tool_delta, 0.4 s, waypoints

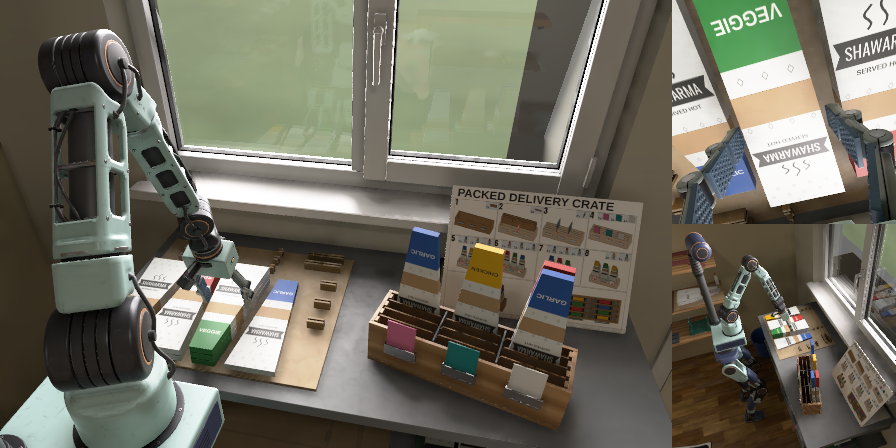R -260 782 879, 5 97 26, -98 0 21, 92. Base. Camera 846, 0 55 84, 100 1 0

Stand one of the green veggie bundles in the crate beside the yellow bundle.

R499500500500500500481 B500500500
